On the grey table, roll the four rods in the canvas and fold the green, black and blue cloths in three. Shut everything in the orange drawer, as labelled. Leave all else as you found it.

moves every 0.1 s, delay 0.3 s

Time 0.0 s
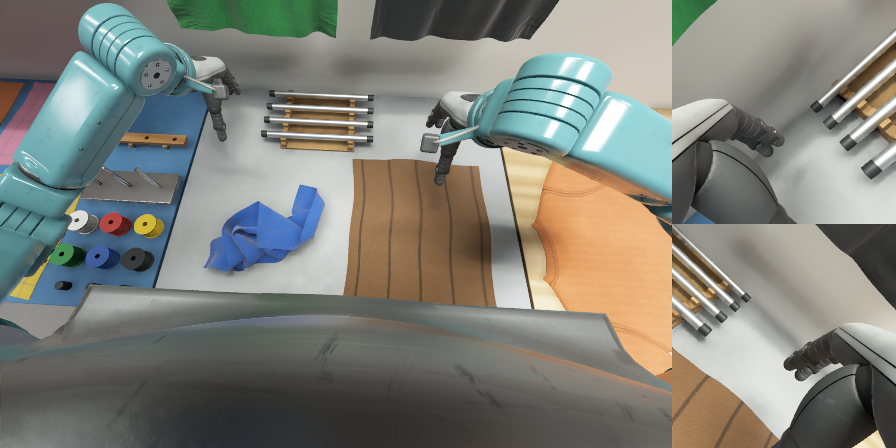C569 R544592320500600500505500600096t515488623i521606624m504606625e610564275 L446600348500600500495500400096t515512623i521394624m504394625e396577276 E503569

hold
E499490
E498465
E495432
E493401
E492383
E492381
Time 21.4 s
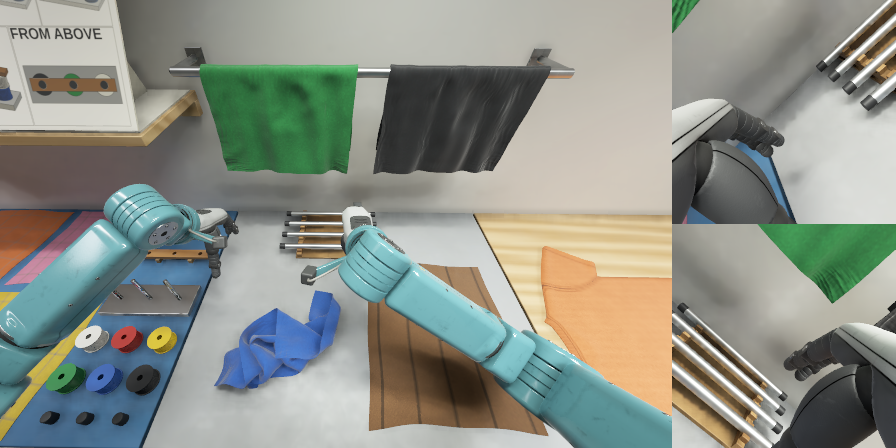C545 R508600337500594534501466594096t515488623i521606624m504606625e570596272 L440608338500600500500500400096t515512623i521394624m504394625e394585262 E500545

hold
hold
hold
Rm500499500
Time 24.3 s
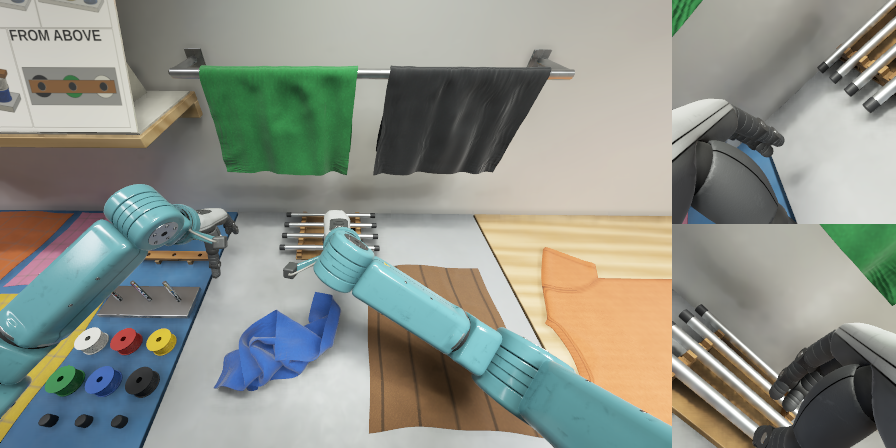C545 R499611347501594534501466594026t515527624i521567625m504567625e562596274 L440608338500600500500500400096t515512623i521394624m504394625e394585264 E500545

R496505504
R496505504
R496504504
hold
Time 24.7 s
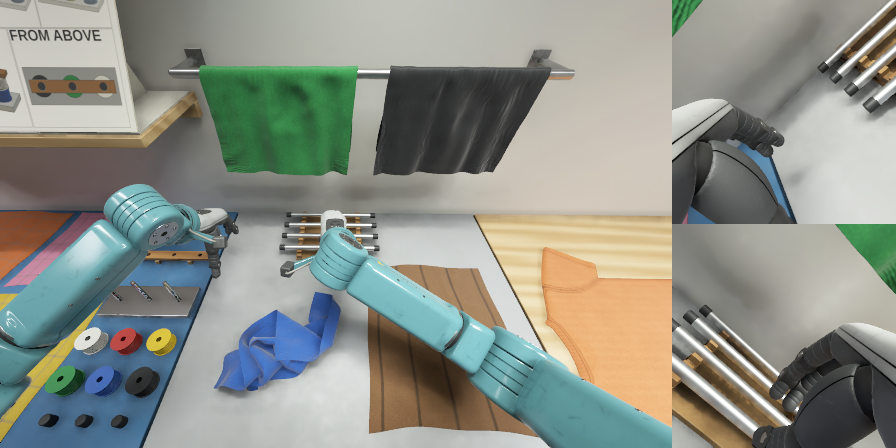C545 R498613349501594534501466594026t515526625i521567625m504567625e560596275 L440608338500600500500500400096t515512623i521394624m504394625e394585264 E500545

R499501501
hold
hold
R501505501
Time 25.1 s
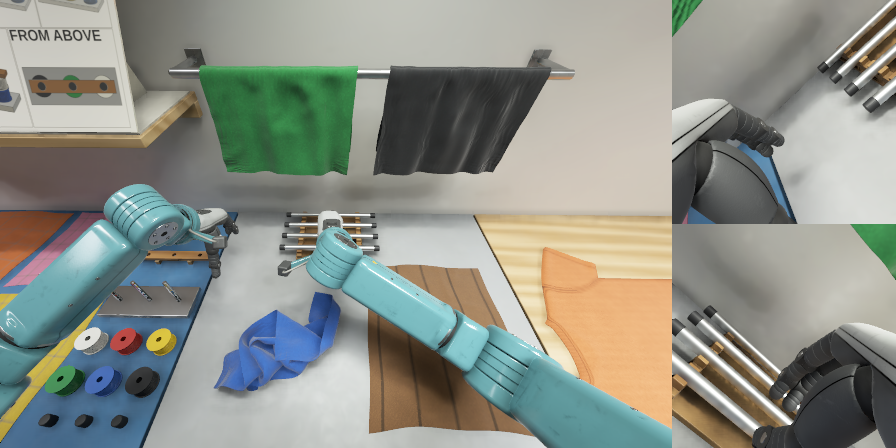C545 R496615350500594534501466594026t515526625i521567625m504567625e558595275 L440608338500600500500500400096t515512623i521394624m504394625e394585264 E500545

R501510503
R501512504
R500512504
R500512503e501500500
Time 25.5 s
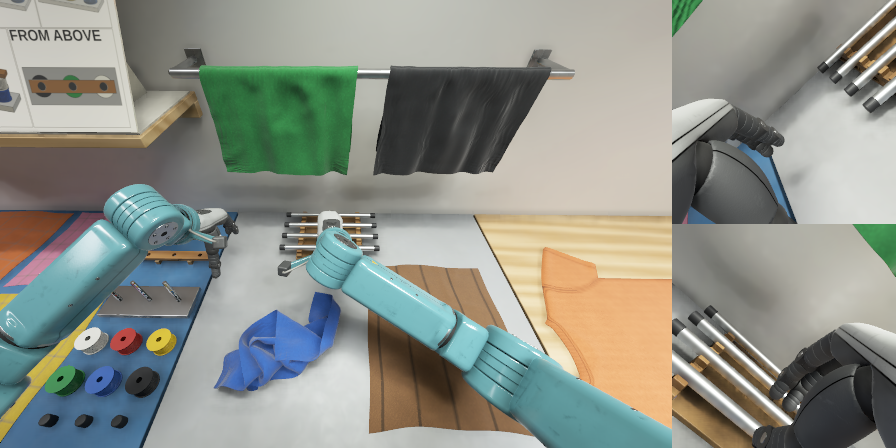C545 R496615350500594534501466594026t515526625i521567625m504567625e558596275 L440608338500600500500500400096t515512623i521394624m504394625e394585264 E500545

R500511503e501499501
R501507503
hold
hold
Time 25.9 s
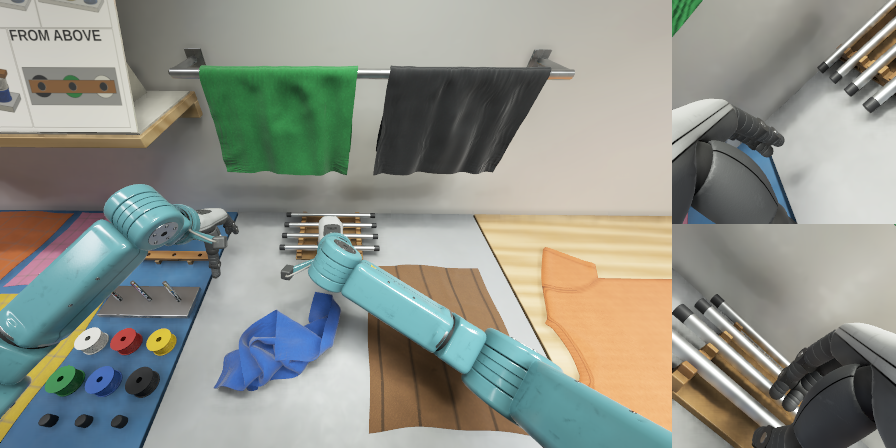C545 R496621352501594534501466594026t515526625i521567625m504567625e558596274 L440608338500600500500500400096t515512623i521394624m504394625e394585264 E500545

hold
Rt500506500i500496500m500495500
hold
Rt500506500i500496500m500495500
Rt500506500i500495500m500495500
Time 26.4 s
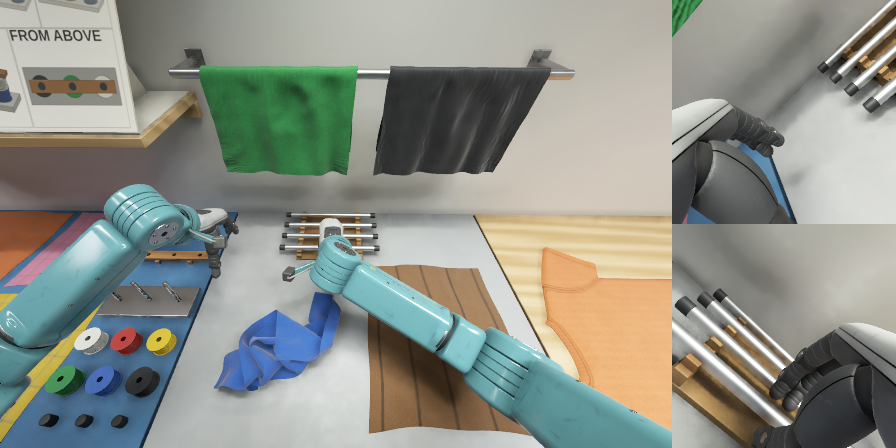C545 R497623353500594534501466594026t515526625i521567625m504567625e559596275 L440608338500600500500500400096t515512623i521394624m504394625e394585264 E500545

Rt500505500m500495500
Rt500505500i500495500m500495500
Rt500500499i500497500m500500499
Rt500509497i500496498m500497498
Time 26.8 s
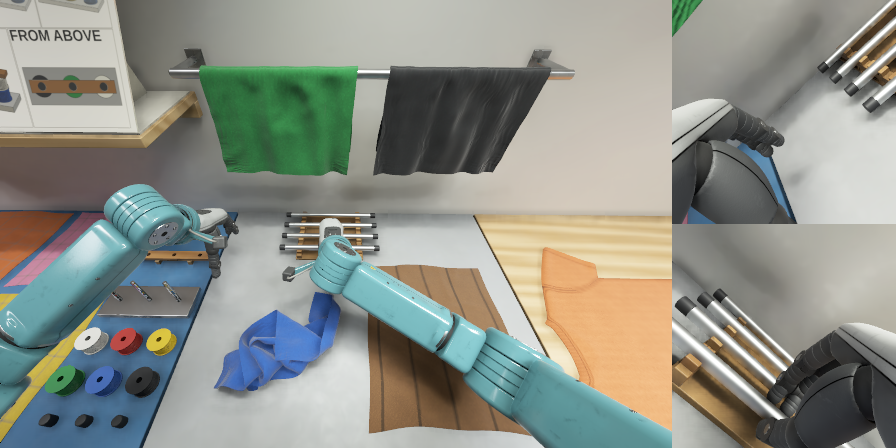C545 R497623353500594534501466594013t515533625i521562625m504561626e559596275 L440608338500600500500500400096t515512623i521394624m504394625e394585264 E500545

Rt501517494i500492497m500495497
Rt502522492i499489495m500493497
hold
hold
R499493499t502519493m501492497
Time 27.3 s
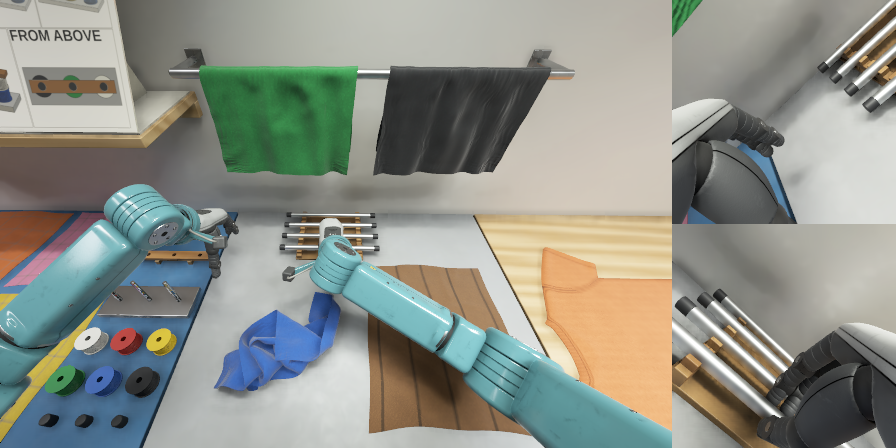C545 R497623353500594534501466594010t515535624i521559625m504560625e559596275 L440608338500600500500500400096t515512623i521394624m504394625e394585264 E500545

R500487498500501500500
R503486497
R507488495
R515491492498500500500
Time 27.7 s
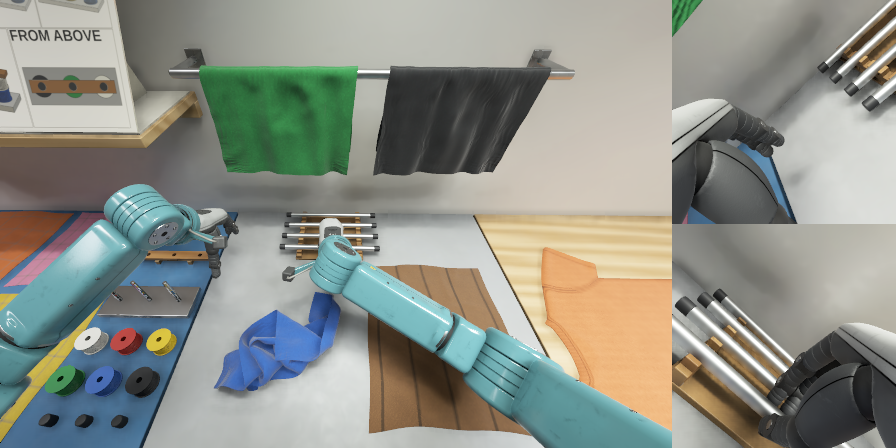C545 R496622352500594534501466594008t515536624i521559625m504559625e559596275 L440608338500600500500500400096t515512623i521394624m504394625e394585264 E500545

R523494488495500500500
R530497485494500500500
R535499483494500500500e532503492
R538500482494500500500e535502490
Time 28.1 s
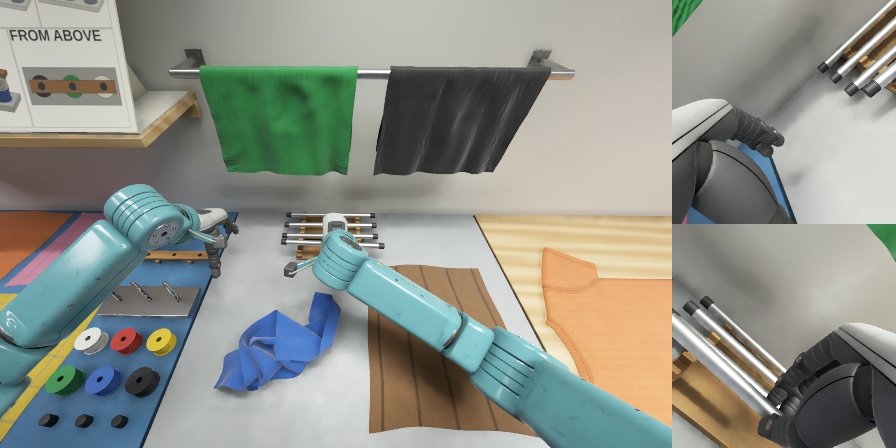C545 R500616350501594533501467594008t515536624i521559625m505559625e561596274 L440608338500600500500500400096t515512623i521394624m504394625e394585264 E500545

R539500482493500500500e534501488
R539501482493500500500e533499487
R539501481493500500500e533498486
R538501482493500500500e533496485
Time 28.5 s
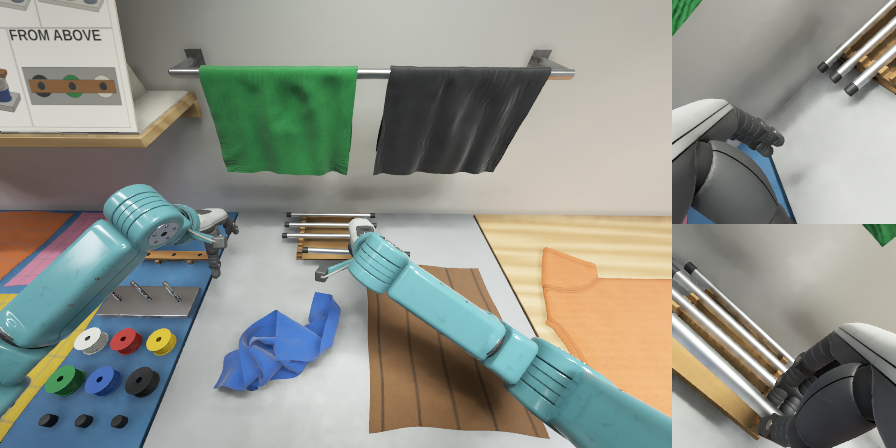C545 R514616342500597525501475597008t515536624i521559625m505559625e574597271 L440608338500600500500500400096t515512623i521394624m504394625e394585263 E500545

R537501483494500500500
R534504485494501500500
R530507488494501500500
R525509492494500499500
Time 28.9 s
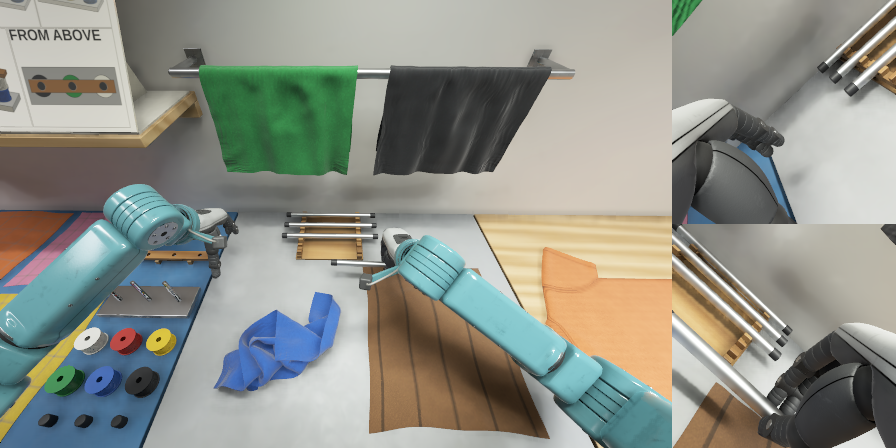C545 R531616334500599515501485599008t515536624i521559625m505559625e589597264 L440608338500600500500500400096t515512623i521394624m504394625e394585263 E500545

R521511495494500499500
R518514497494500500500
R515514498495500500500
R509508499
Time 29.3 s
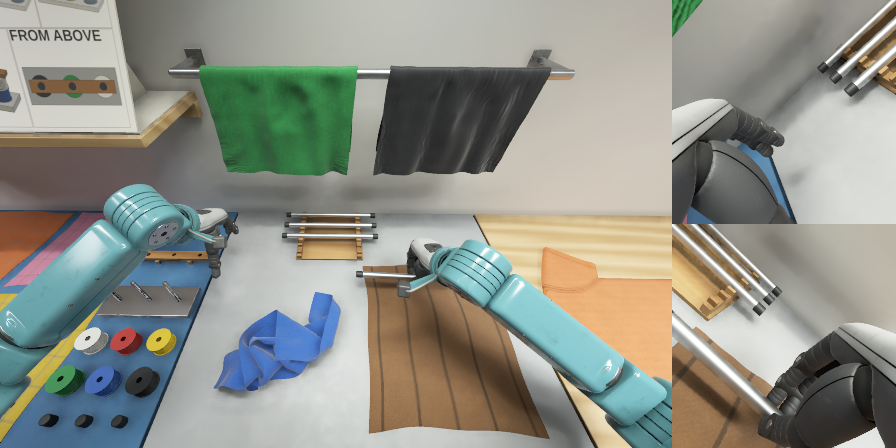C545 R544619328500600507501493600008t515536624i521559625m505559625e600594258 L440608338500600500500500400096t515512623i521394624m504394625e394585264 E500545

hold
R500500500
hold
hold
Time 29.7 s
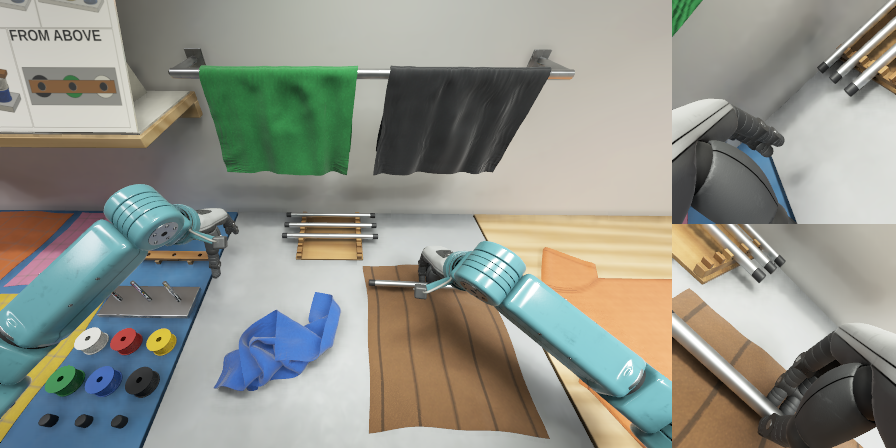C545 R550624327500600500501500600008t515536624i521559625m505559625e603593255 L440608338500600500500500400096t515512623i521394624m504394625e393585264 E500545

R501502500
R503503501
R504504501
R504504501
R503503501
R502503501
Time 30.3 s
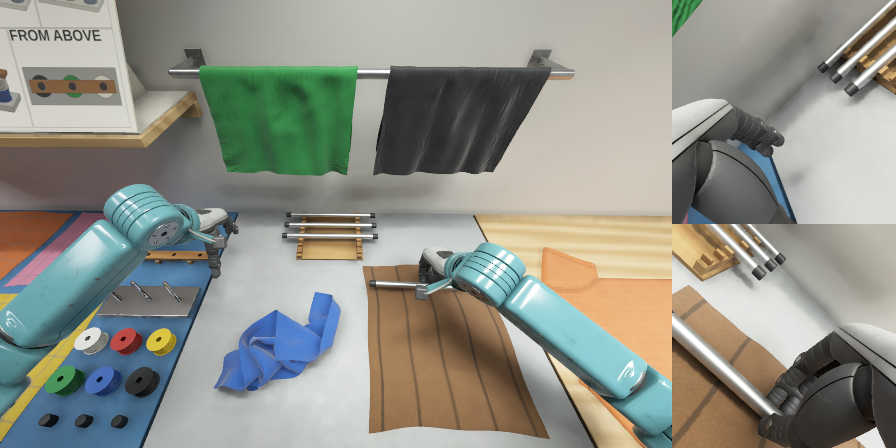C545 R551625327500600500501500600008t515536624i521559625m505559625e604593254 L440608338500600500500500400096t515512623i521394624m504394625e394585264 E500545

hold
R500502500
hold
R500502500
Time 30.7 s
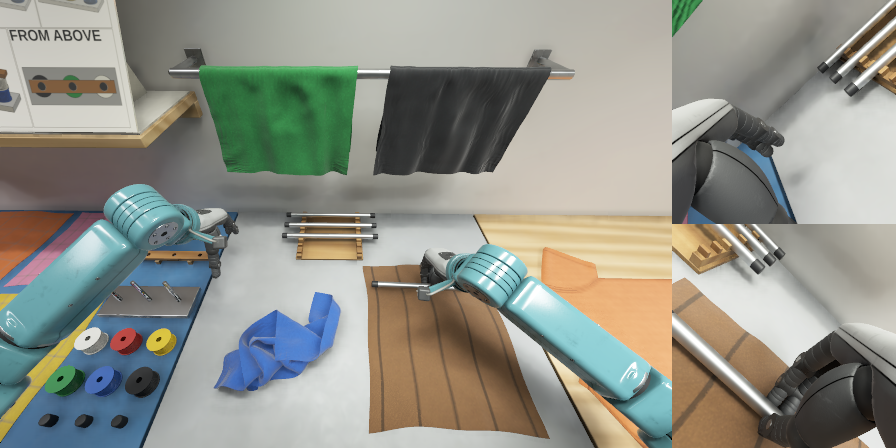C545 R552626328500600500501500600008t515536624i521559625m505559625e604593254 L440608338500600500500500400096t515512623i521394624m504394625e394585264 E500545

R500502500
R500500500
hold
hold
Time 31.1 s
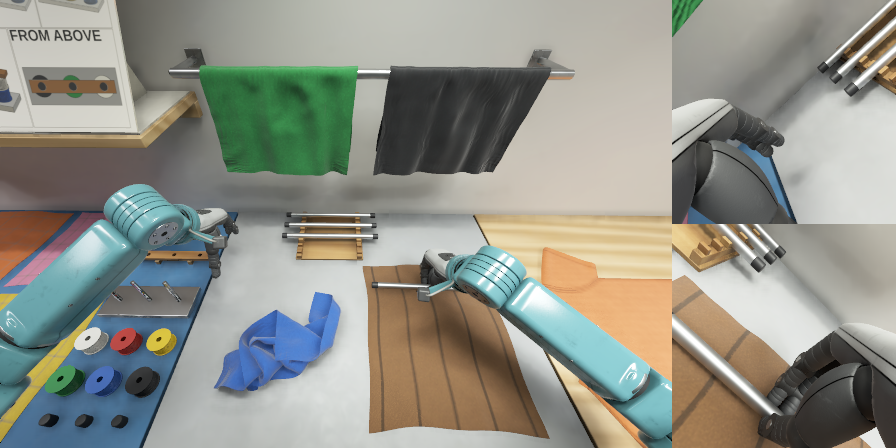C545 R552627328500600500501500600008t515536624i521559625m505559625e604593253 L440608338500600500500500400096t515512623i521394624m504394625e394585264 E500545

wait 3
R500500499t502518493m500493497
Rt501509498i500495499m500497499
Rt500499500i500501500m501500500
Rm500501500
Rt500499500i500502500m500502500
Rt500499500i500502500m500502500
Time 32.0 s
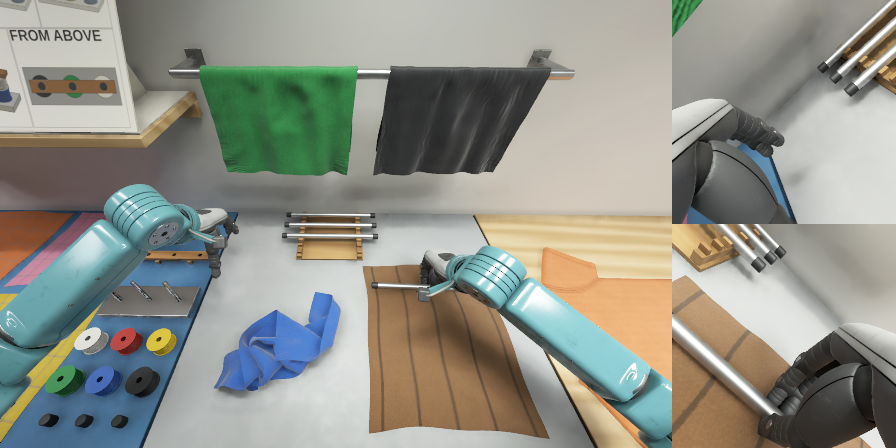C545 R552627327500600500501500600009t515536624i521559625m504559625e604593253 L440608338500600500500500400096t515512623i521394624m504394625e394585264 E500545

Rt500498500i500503500m500503500
Rt500497500
Rt500497500i500501500
hold
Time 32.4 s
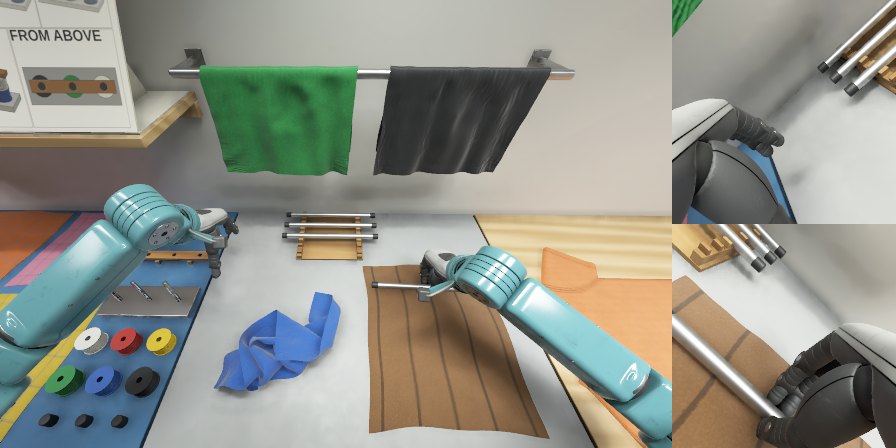C545 R552627327500600500501500600013t515533625i521562625m505561625e604593253 L440608338500600500500500400096t515512623i521394624m504394625e394585264 E500545

hold
hold
R500495500
R499489500499499501500t500498500i500502501m499502500
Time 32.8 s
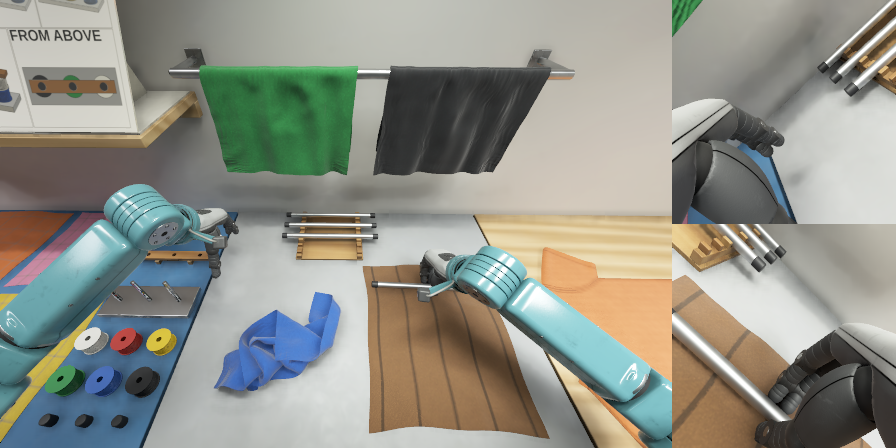C545 R552627327500600500501500600018t515530625i521564625m505564625e604593253 L440608338500600500500500400096t515512623i521394624m504394625e394585264 E500545

R496486502t500496500i500504501m499504500
R491486504501500500500
R482486505503500500500m500502500
R475485507506500500500
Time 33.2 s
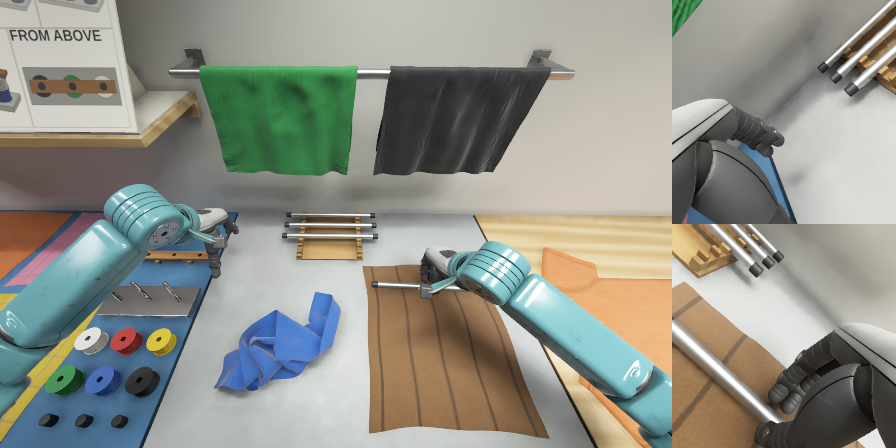C545 R552624328499600500501500600021t515529625i521565626m504565625e605593254 L440608338500600500500500400096t515512623i521394624m504394625e394585264 E500545

R470486512507500500500
R466489516507500500500
R463493519507500500500
R463496521507500500500
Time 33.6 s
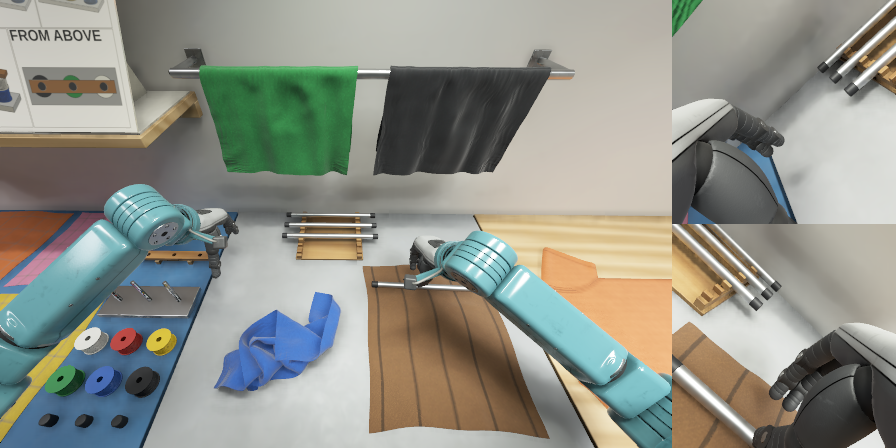C545 R544617331499600506501494600026t515526625i521568626m504567625e599594259 L440608338500600500500500400096t515512623i521394624m504394625e394585264 E500545

R463498523507500500500
R463498524507500500500e469498517
R463498524507500500500e470496517
R463499524508500500500
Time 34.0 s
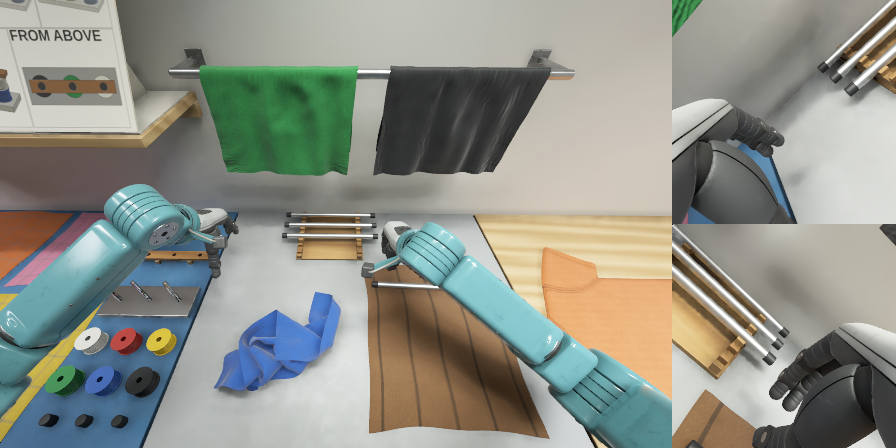C545 R528615340500599516501484599026t515526625i521568626m504567625e586596267 L440608338500600500500500400096t515512623i521394624m504394625e394585264 E500545

R464500523508500500500
R465500523507500501500
R469502520506499501500
R474505517505500500500
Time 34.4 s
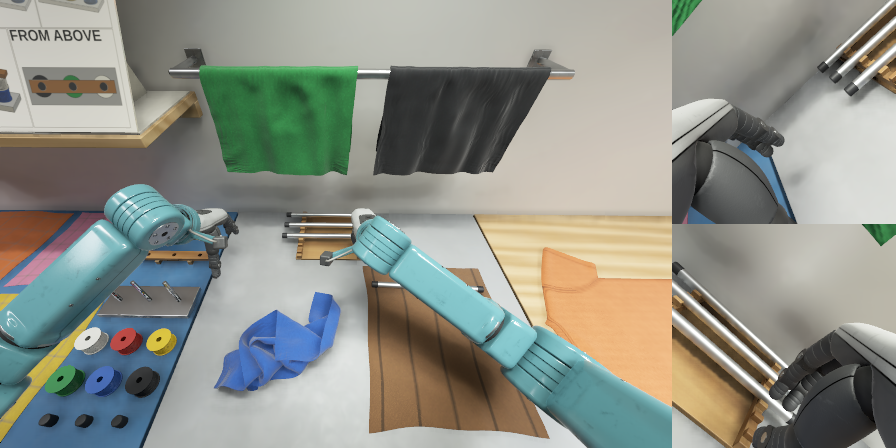C545 R512614351500597526501474597026t515526625i521568626m504567625e572595274 L440608338500600500500500400096t515512623i521394624m504394625e394585264 E500545

R482509513503500500500
R488512509
R493513506
R496512504
